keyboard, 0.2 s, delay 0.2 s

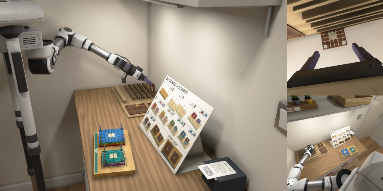R 28 589 1671, 77 58 26, -31 0 95, 104. Base. Camera 702, 0 38 92, 100 0 0

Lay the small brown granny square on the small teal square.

> d10 f8 w4
